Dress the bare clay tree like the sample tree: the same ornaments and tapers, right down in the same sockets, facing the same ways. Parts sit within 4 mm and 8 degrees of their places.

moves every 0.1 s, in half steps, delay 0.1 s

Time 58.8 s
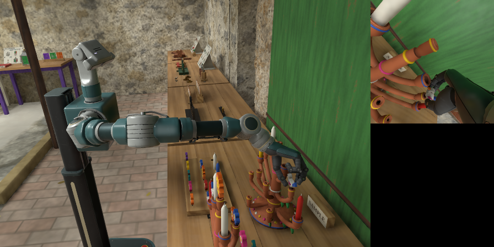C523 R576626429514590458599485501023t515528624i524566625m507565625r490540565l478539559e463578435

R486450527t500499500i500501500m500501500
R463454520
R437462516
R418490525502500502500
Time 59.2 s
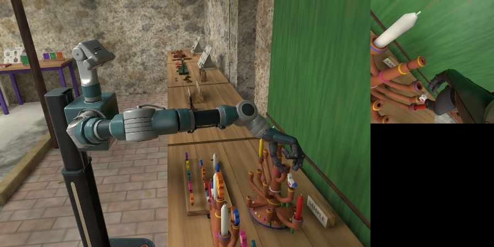C523 R573617434514590458599485501024t515527625i524566625m507566625r490540566l478539560e460572435

R413520542502498504500e454484461
R418544555500498506500
R424554561500498506500
R426558563502498506500
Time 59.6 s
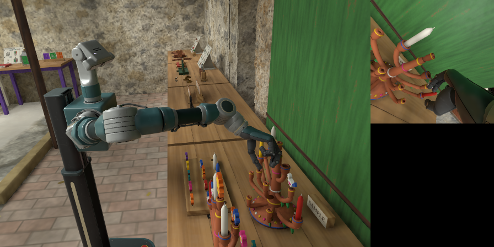C523 R556618441513590458599487502025t515527625i524566625m507566625r490540566l478539560e450568426

R426558561
R424556559500498504500
R424558559500498506500
R426558561e503526490
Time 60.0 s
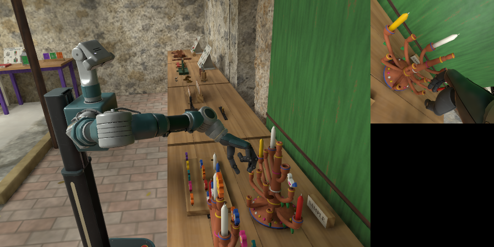C523 R540630453511590459599489503025t515527625i524566625m507566625r490540566l478539560e446570422

R428558561502498504500e507532492
R428558559502498504500
R426556559500498506500
R430562554500498506500
